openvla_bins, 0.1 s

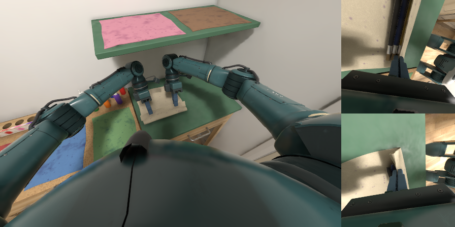R 26 -54 612, 13 87 47, 34 40 -85, 2. L -104 -10 580, 24 84 49, 34 40 -85, 2. Base. Head -13 54. Camera 1310, 0 -59 -81

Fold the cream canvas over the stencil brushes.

128 127 129 128 128 128 7 128 127 129 127 128 128 7 128 128 128 128 128
